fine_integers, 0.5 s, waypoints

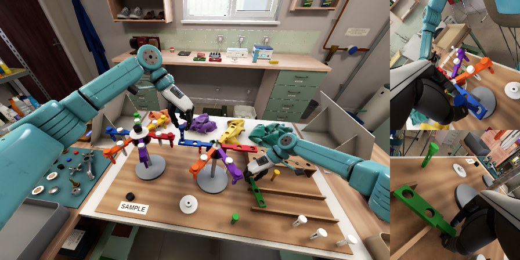R 504 -192 48, 0 0 -100, -24 97 0, 12, tips 15 28 124, 15 66 125, 7 44 74. L 508 109 315, -1 1 -100, 26 97 1, 9, tips 15 -29 124, 16 -62 125, 6 -44 65. Base. Head 8 41. Camera 133 12 630, 75 10 -65, 14 -99 0
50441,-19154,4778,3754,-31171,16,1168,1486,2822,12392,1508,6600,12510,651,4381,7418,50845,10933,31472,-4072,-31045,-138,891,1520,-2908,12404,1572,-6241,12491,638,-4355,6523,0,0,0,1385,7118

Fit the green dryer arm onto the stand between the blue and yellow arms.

50433,-19159,4807,3663,-31185,31,193,1520,3458,12404,1551,5723,12536,646,4390,7438,50745,10912,27789,-4075,-31050,-128,0,1578,-3383,12243,1630,-5778,12375,631,-4357,6513,-24,-47,-2,1385,7118
